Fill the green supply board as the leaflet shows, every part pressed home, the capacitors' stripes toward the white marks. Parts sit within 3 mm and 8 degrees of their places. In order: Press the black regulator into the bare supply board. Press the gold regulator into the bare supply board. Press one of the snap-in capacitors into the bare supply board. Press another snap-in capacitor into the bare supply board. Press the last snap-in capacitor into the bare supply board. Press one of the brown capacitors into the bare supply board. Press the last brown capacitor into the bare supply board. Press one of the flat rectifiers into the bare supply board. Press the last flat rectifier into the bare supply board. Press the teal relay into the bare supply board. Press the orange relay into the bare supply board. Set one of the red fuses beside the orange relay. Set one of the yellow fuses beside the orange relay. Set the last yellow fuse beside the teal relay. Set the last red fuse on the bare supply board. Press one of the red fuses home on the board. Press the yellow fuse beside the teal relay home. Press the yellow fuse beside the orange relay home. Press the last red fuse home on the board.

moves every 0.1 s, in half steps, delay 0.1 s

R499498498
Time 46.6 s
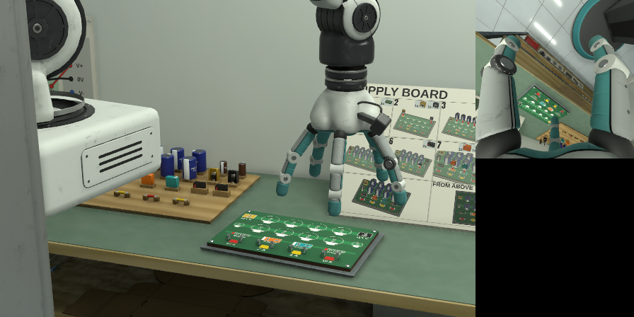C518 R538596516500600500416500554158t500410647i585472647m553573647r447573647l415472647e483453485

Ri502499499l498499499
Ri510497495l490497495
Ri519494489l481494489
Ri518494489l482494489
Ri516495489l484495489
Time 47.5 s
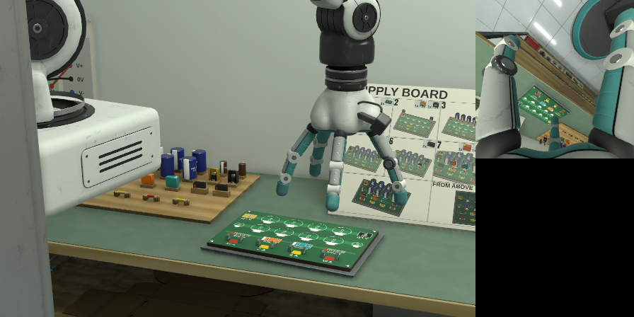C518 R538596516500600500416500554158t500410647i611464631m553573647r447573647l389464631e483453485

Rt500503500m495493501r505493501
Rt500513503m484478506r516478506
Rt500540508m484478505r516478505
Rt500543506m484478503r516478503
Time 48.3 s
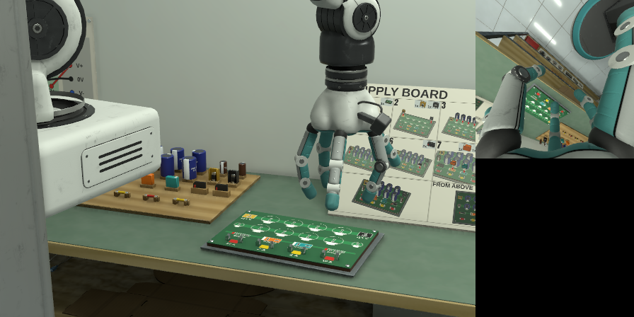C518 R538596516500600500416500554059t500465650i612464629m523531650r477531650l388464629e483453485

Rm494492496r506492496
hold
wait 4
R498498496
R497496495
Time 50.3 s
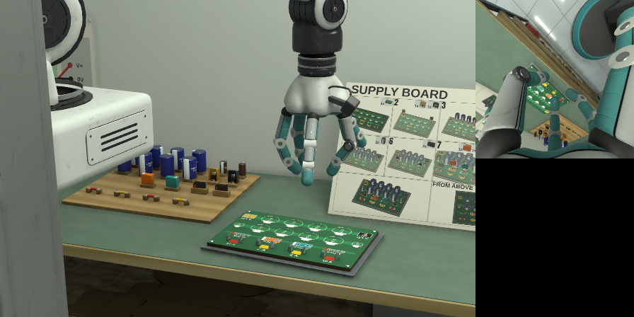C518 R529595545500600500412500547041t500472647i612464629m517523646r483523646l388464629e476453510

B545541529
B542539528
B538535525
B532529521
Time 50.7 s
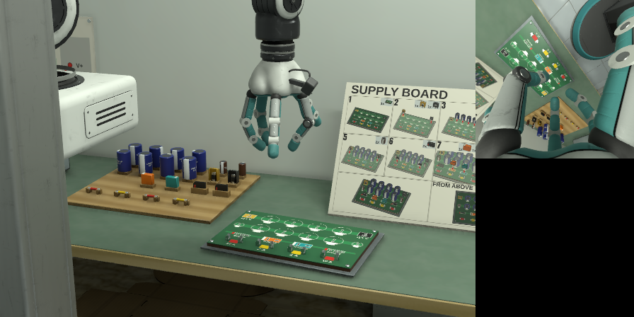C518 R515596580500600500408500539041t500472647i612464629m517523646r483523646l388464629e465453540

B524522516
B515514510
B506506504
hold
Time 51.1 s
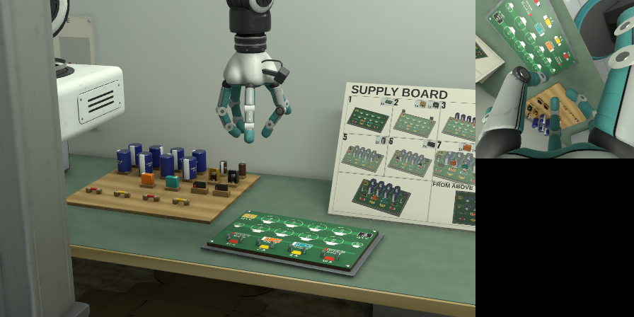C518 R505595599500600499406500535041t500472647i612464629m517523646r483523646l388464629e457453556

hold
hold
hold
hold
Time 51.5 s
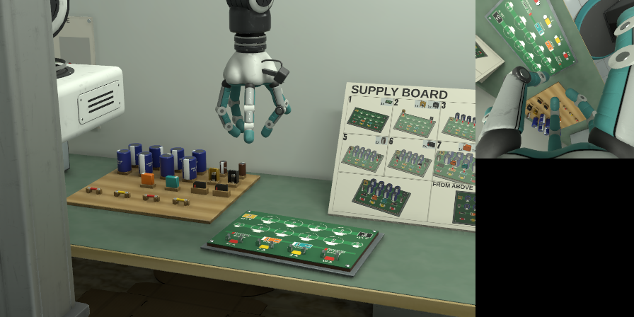C518 R505595598500600500406500535041t500472647i612464629m517523646r483523646l388464629e457453556

hold
hold
hold
R499502498
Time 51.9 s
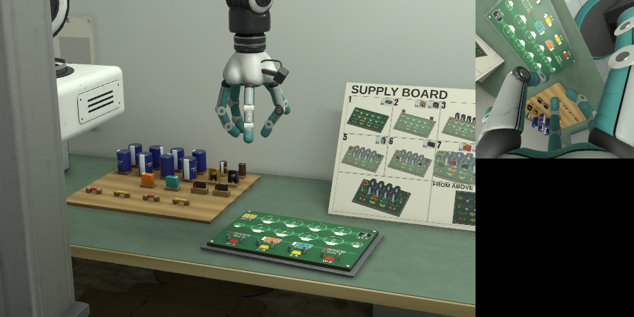C518 R505596599500600500406500535041t500472647i612464629m517523646r483523646l388464629e457453557

R499510498e501512502
R499522498e500526500
R499534498e500538500
R499544498e504544503
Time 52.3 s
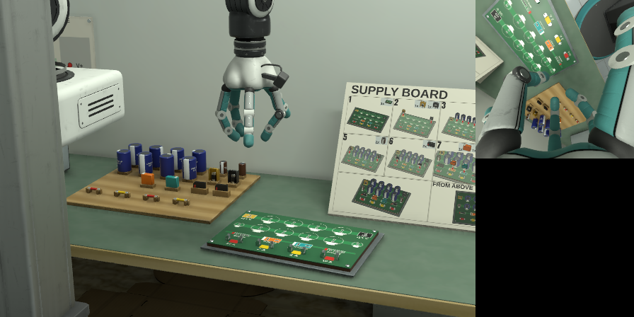C518 R505598599500600500406500535041t500472647i612464629m517523646r483523646l388464629e458456557

R499550498e505546506
R499546498e504544503
R499540498e500542500
R498536496e499540498
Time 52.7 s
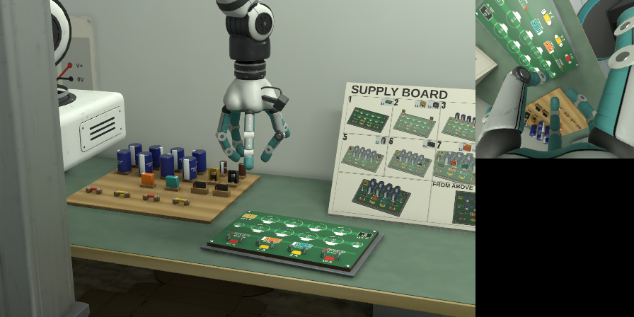C518 R505610599500600500406500535041t500472647i612464629m517523646r483523646l388464629e458468558

R498538496e500540500
R501540497e501540502
R501536497e500540500
R499534498e497538499
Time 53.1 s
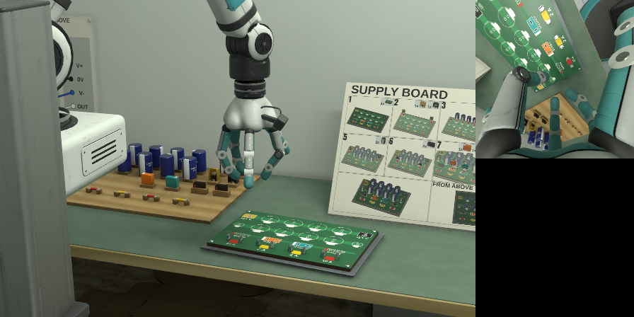C518 R505618599500600500406500535041t500472647i612464629m517523646r483523646l388464629e458475558

R499538498e500540500
R499540498e501542502
R499538498e500540500
R499536498e499538498
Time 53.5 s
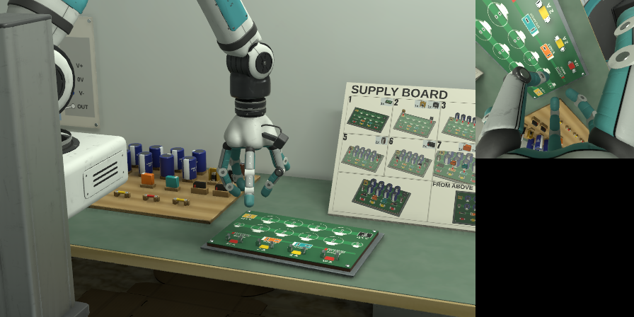C518 R505627599500600500406500535041t500472647i612464629m517523646r483523646l388464629e458483558

R499534498e497538499
R499526498e493536495
R499514498e495522494
hold
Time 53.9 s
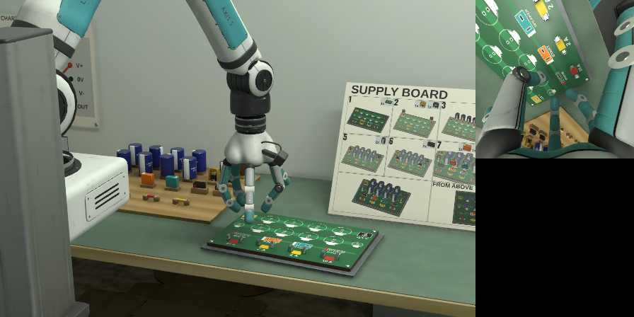C518 R505634599500600500406500535041t500472647i612464629m517523646r483523646l388464629e458492557

hold
hold
hold
hold
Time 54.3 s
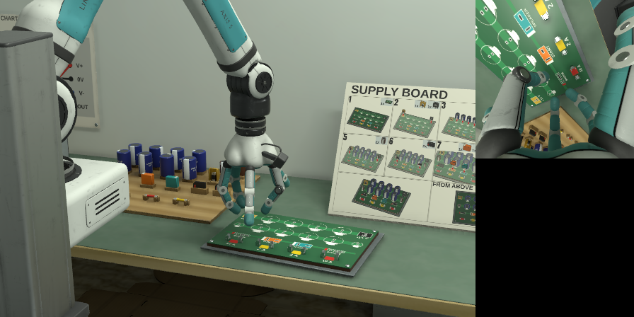C518 R505635599500600500406500535041t500472647i612464629m517523646r483523646l388464629e457492557

R498492505500504500500t500503500m499498500r501498500
R494484519500512500500t500505500m498496500r502496500
R486486548503526501500t500505500
R479494576504542503500t500505500m497496500r503496500
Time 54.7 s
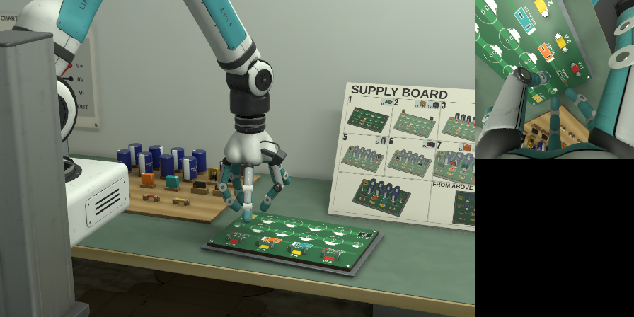C518 R504633602500600500409500541036t500475647i612464629m516521646r484521646l388464629e456492558

R473500600504556503500t500504500m497496500r503496500
R468500613502562504500t500503500
R467500619505564504500t500511495i499500501m494493496r506493496l501500501
R467500619505566504500t500501500i501500500m499499500r501499500l499500500
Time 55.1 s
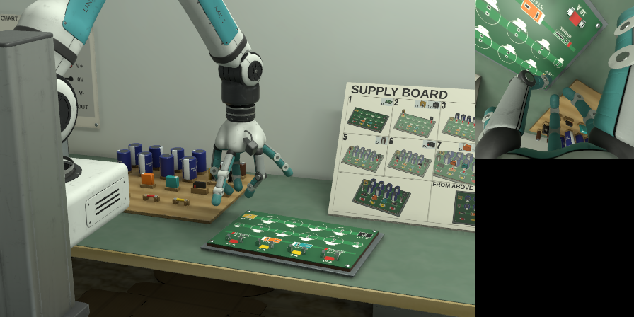C518 R499633622499600502429498571027t500479647i612464629m513517647r487517647l388464629e455496566

R468498618503566505500
R468498618503566505500
R468500618503566505500i499500501l501500501
R470500617504566507500
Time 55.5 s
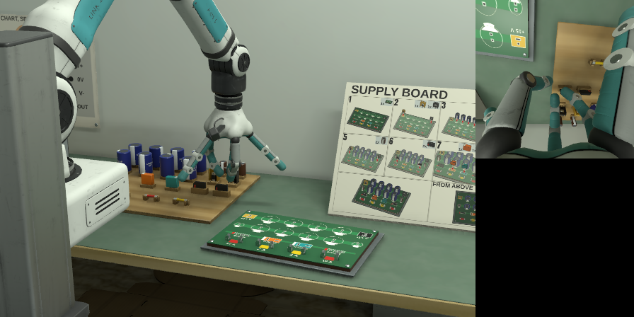C518 R492633648497600504472495596023t500481646i614463628m512516646r488516646l386463628e454504579

R471498614504564507500
R472498607504560507500
R476502584503548505500
R485504557502534504500
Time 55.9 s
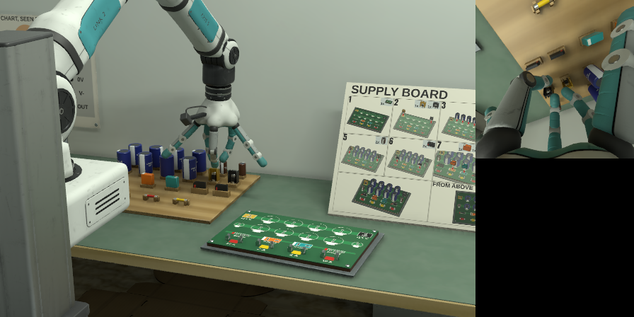C518 R485633674495600508520494598024t500480647i613463629m512516646r488516646l387463629e452516591

R492508529503518501500
R497512508503506501500
R502508499
hold
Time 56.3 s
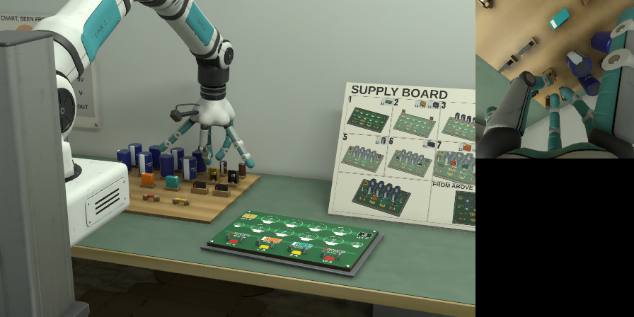C518 R483635683495599509536493593024t500480647i613463629m512516646r488516646l387463629e451522595

hold
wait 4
R503498496
hold
hold
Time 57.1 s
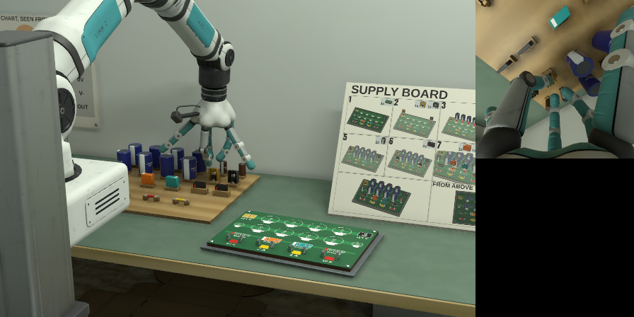C518 R483635683495599509536493593024t500480647i613463629m512516646r488516646l387463629e451522595

hold
R504508498
R508520498
R508528498
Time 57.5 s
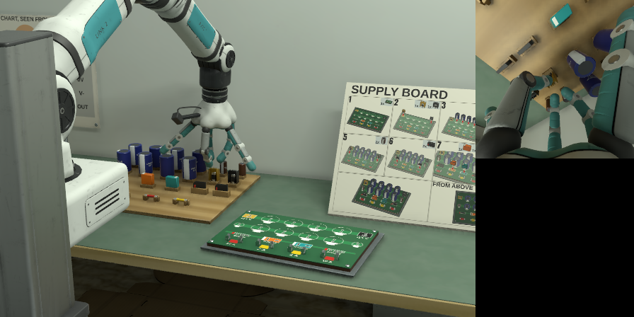C518 R484637683495599509536493593024t500480647i613463629m512516646r488516646l387463629e452523595

R504528498
R499522498
R499510498
hold
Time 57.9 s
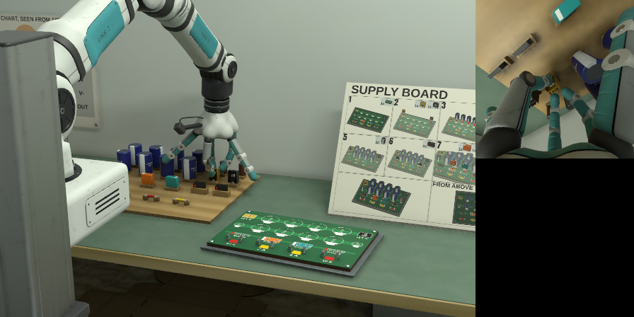C518 R484643683495599509536493593024t500480647i613463629m512516646r488516646l387463629e453526597

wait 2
Rt500504500m498498500r502498500
Rt500505500m497496500r503496500
Rt500505500
Rt500505500m497496500r503496500
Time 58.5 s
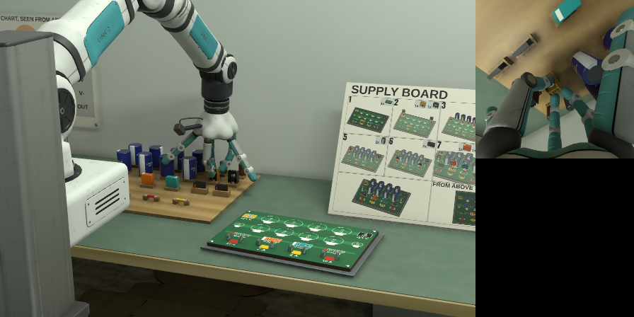C518 R484643683495599509536493593018t500484647i613463629m510514647r490514647l387463629e453527597

Rt500505500m497496500r503496500
Rt500505500m497496500r503496500
Rt500506500m497495500r503495500
R501500497t500502499m499498499r501498499
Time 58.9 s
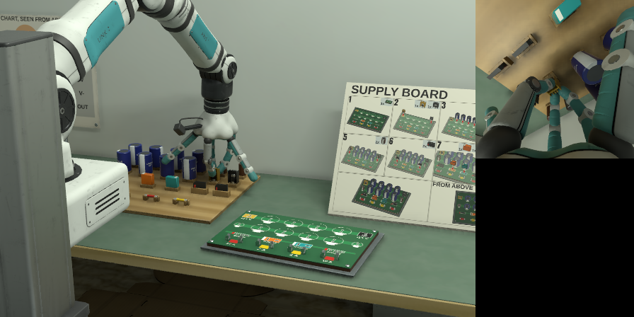C518 R484643683495599509536493593010t500488647i613463629m508511647r492511647l387463629e453526597

Rt500507496i499500501m497495496r504494496l501500501
Rt500512492i496501504m494491493r506491493l504501504
Rt500515490i493502506m492489492r508489492l507502506
Ri493502506l507503506
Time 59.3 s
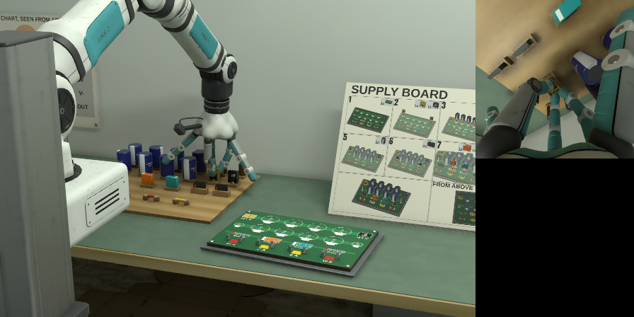C518 R484643683495599509536493593008t500490647i612464630m507510647r493510647l388464630e453527597

Ri494502505r507489492l506502505
Rt500513492i494502505m493489493r507488492l506502505
Ri494502505l506502505
hold
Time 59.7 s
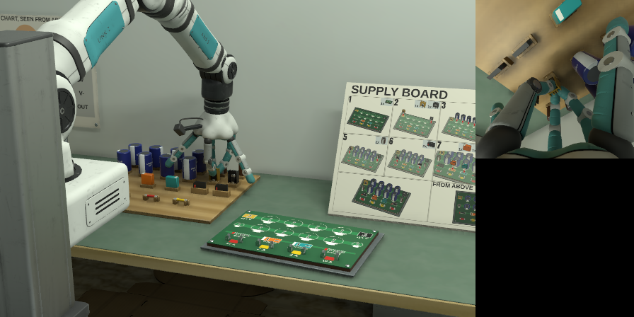C518 R484643683495599509536493593006t500491646i604466637m506510646r494510646l396466637e453527597

hold
hold
hold
R501494497
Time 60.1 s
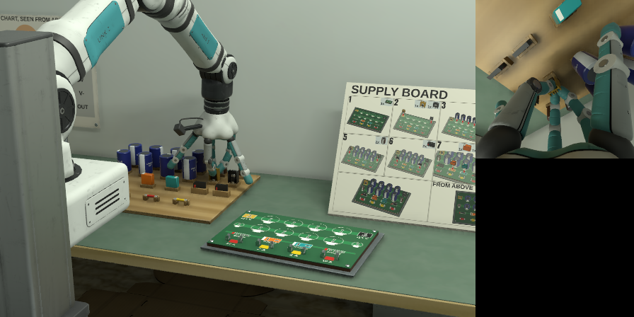C518 R484643683495599509536493593006t500491646i600467640m506510646r494510646l400468640e453527597

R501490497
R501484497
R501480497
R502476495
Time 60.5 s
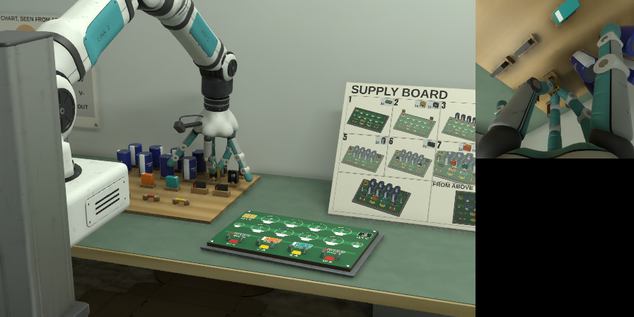C518 R484640683495599509536493593006t500491646i600467640m506510646r494510646l400468640e452525596

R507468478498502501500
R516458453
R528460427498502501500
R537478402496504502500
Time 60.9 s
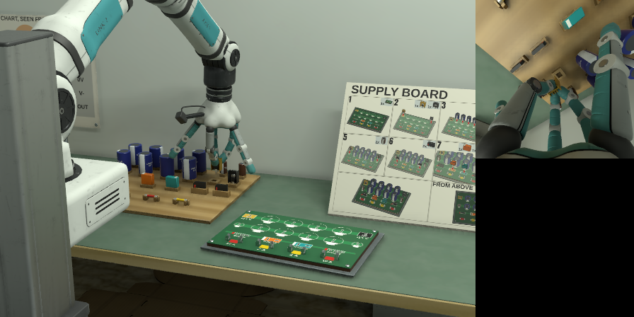C518 R487634676494599509537494593006t500491646i600467640m506510646r494510646l400468640e453519593

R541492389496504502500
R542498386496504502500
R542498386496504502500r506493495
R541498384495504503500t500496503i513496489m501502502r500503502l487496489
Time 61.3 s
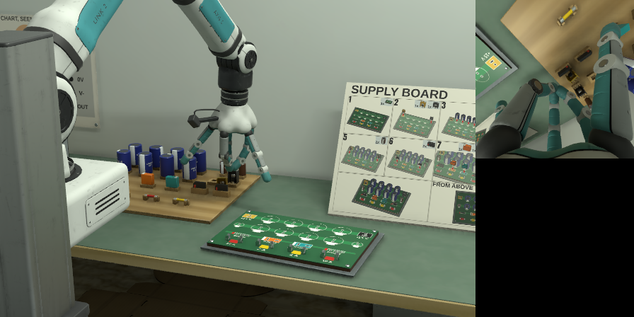C518 R496632652493600507540496592000t500495644i600467640m506506645r494506645l400468640e456508581

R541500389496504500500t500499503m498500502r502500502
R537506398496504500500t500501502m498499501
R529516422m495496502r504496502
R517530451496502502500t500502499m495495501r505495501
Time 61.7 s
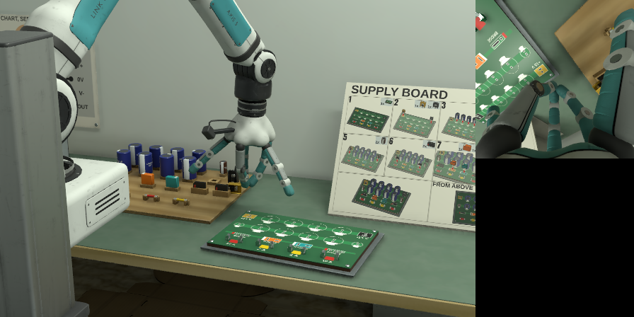C518 R504633629492600505542499591001t500494647i612464630m507507648r493507648l389464630e459501570

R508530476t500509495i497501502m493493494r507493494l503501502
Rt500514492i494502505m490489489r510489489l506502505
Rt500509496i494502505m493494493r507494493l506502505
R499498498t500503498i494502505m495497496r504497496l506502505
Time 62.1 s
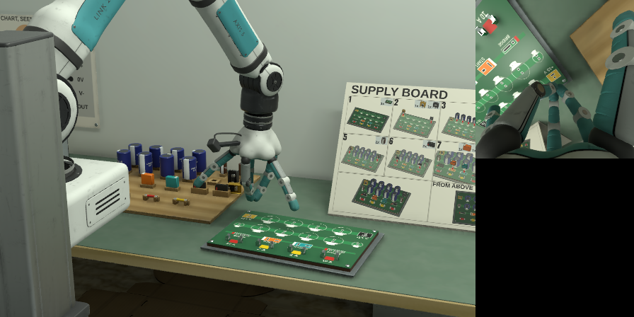C518 R506638624492600504543500590000t500497646i609465632m506506648r494506648l391465633e463503570

Rt500502499i494502505l506502505
R500496500t500502499i495502504m496496497r504496497
R498484510t500498500i499500500m498499498r502499498l501500500
R493474526t500489500i506498495m502505498r498505498l494498495
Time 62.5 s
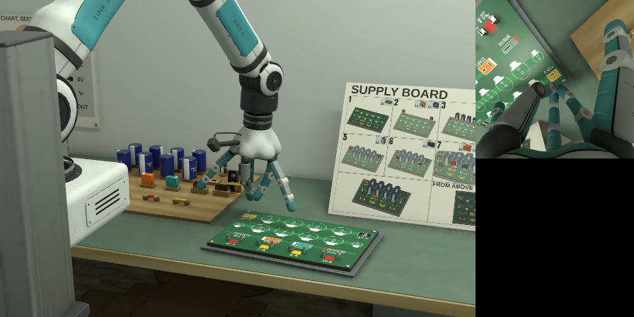C518 R506637625492600504543500590000t500496646i602467638m507507648r493507648l398467638e462502570

R486476561498496496500t500484500i510497492m505509498r495509498l490497492
R481482598497494495500i508498494m505509499r495509499l492497494
R477490620497496495500i505498496l495498495
R475496630499496494500
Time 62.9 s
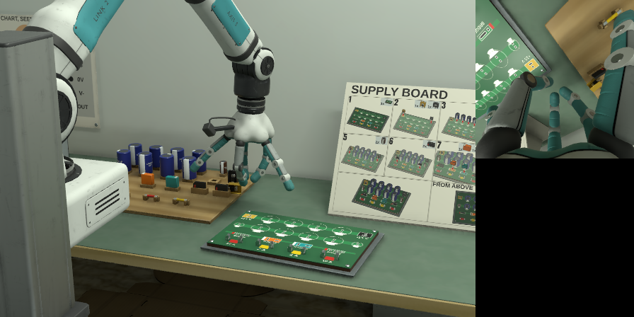C518 R503633641494600502540501591020t500481646i611464631m510514646r489514646l388464630e460505575

R474500633499494494500
R474500628499494494500
R478500606500496496500l498499498
R484502578501496497500l498499498
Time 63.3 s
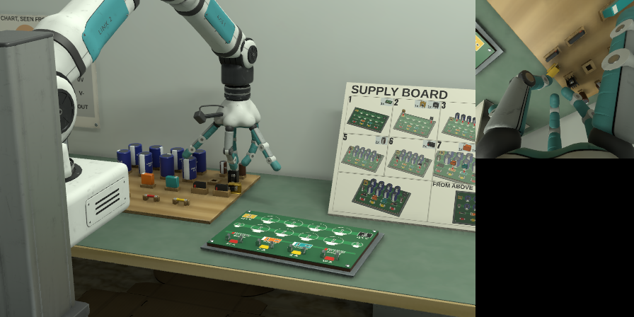C518 R497633670499600499537501593025t500480646i613463629m512516647r488516646l391465633e457518590

R493508544
R498512514l496499496
R500508500502500499500
Rl497499498
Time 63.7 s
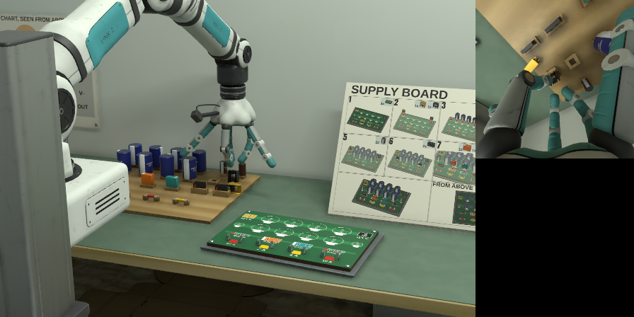C518 R496636678500600499536501593025t500480646i612463629m512516647r488516646l392464633e456527596

hold
Rl496499496
R501500497
R501508497
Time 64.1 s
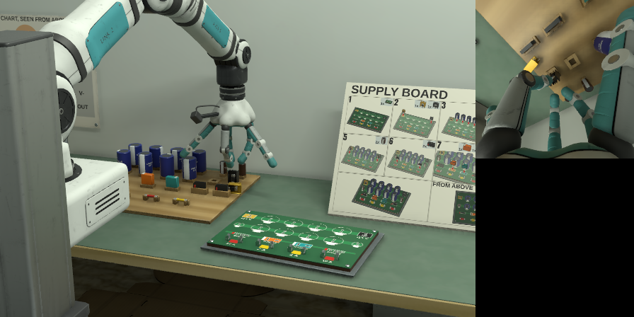C518 R496636678500600500536500593025t500480646i612463629m512516647r488516646l389464631e456527596

R501520497
R502526499
R502526499
R501520497
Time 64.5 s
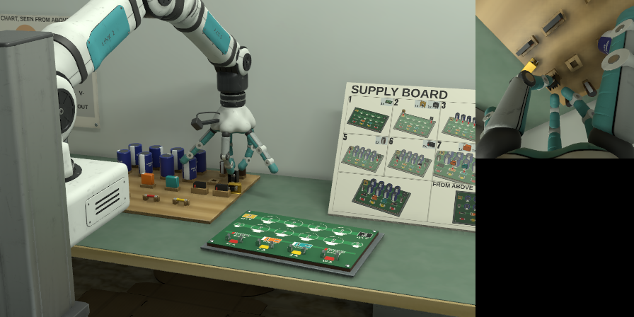C518 R496640678500600500536500593025t500480646i612463629m512516647r488516646l387463629e456529597

R501510497
hold
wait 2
Rt500503500m498497500r502498500
Rt500504500m497496500r503496500
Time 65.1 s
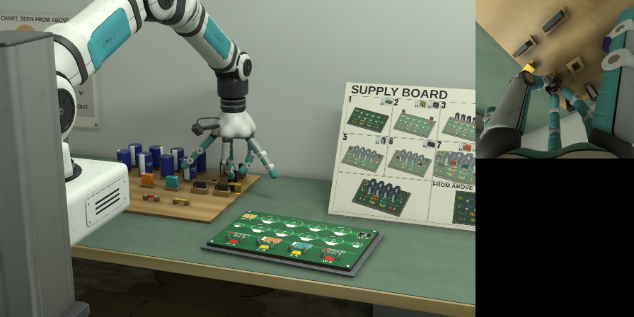C518 R496643678500600500536500593025t500480646i612463629m512516647r488516646l387463629e457531598

Rm497496500
Rt500504500m497496500r503496500
Rt500504500m497496500r503496500
Rt500504500m497496500r503496500
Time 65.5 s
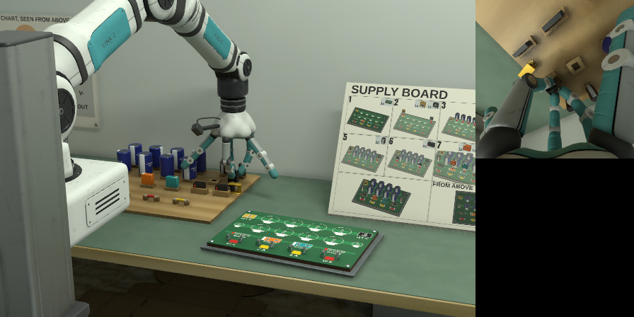C518 R496643678500600500536500593014t500485646i612463629m509512647r491512647l387463629e457531598

Rt500504501m497495500r503496500
Rm496495500r503495500
Rt500501499m498498499r501499499
Rt500506495i499501501m496495495r504495496l502501502
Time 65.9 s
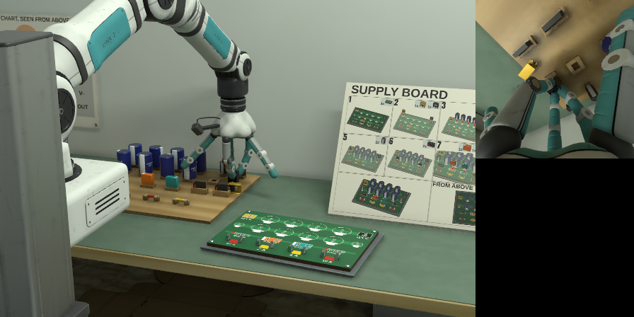C518 R496642678500600500536500593008t500487648i612463629m507509649r493509648l387463629e457531598

Rt500511492i496502504m493491492r507492493l505502505
Rt500515491i493503506m492489491r508489492l506502505
Rt500514492i494502505l506502505
Ri494502505l506502505
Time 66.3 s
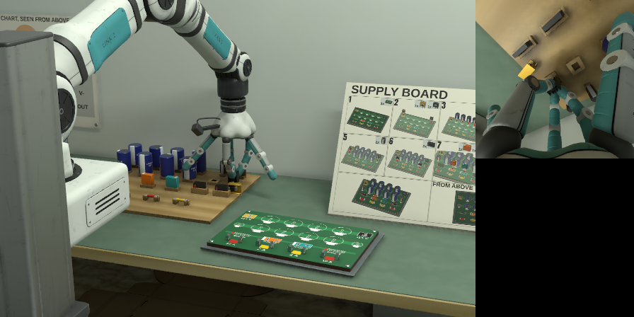C518 R496643678500600500536500593005t500489646i608465634m505508646r494508646l392465633e457531598

Ri494502505m495490494r506490493l506502505
Ri494502505l506502504
Rt500513492l506502504
Rr505489493l507502504
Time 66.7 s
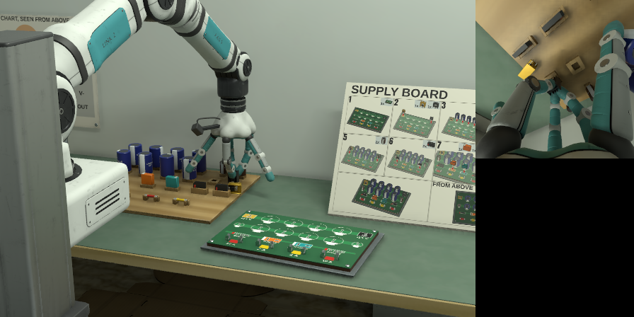C518 R496643678500600500536500593005t500489646i601467639m505508646r495508646l399467639e457531598

Rm496489494l507502504
R499494498
R499490498l506502503
R501484497
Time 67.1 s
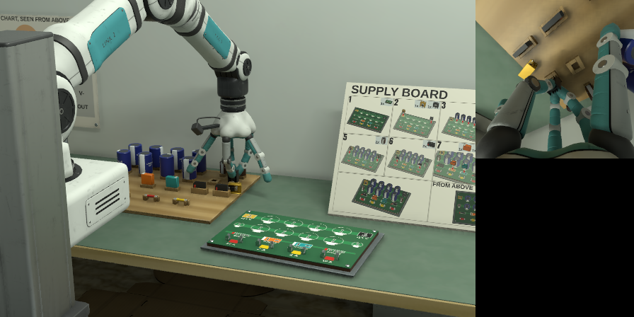C518 R496642678500600500536500593005t500489646i600468640m505508646r495508646l406470643e457531598

R502478495r504489493l504501502
R505472493
R520474474
R542482447498500501500
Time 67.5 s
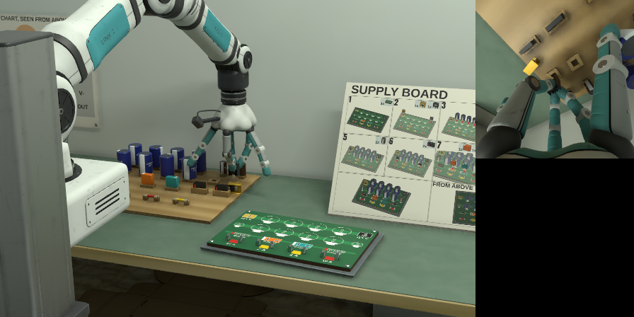C518 R497638677500600500536500593005t500488646i600468640m505508646r495508646l410471645e456528596

R563488422498502501500
R577494406498504501500m497489494
R586496397
R587498394496502502500
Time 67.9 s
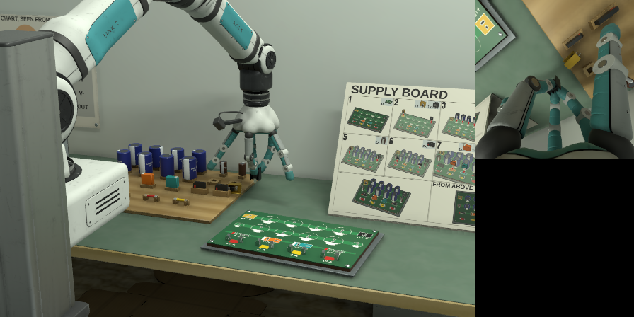C518 R514636657499600499537501593005t500488646i600468640m505508646r495508646l411471645e464520586

R587498394496504502500m498489494r503488494
R585498395
R585498395497502499500
R585498395496502500500
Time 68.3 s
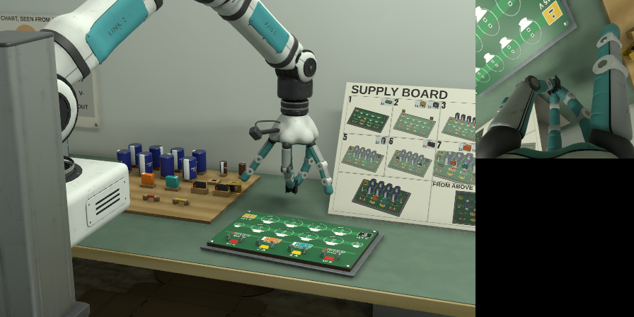C518 R531636637498600498539503592005t500488646i600468640m505508646r494508646l411471645e471517578

R584498393496504500500
R585498395
R584498396498502501500
R579498401496504502500
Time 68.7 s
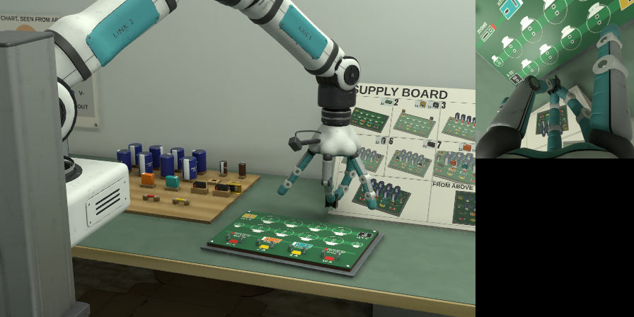C518 R550636614498600496541505591005t500488646i600468640m505508646r494508646l411471645e480517568

R566502419
R544508446
R521512471
R508514489
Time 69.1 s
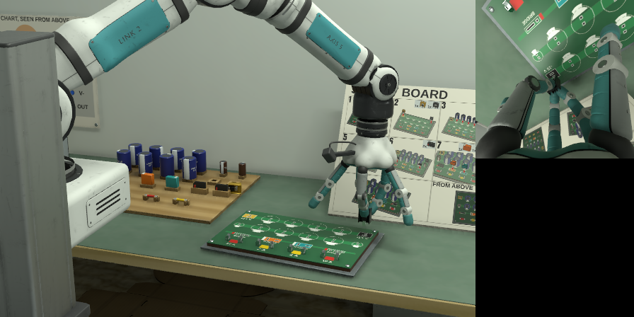C518 R563637598496600495542506590005t500488646i600468640m505508646r494508646l411471645e488521561

R499512498
Rm499489494r503488492
R497498499499500498500
hold
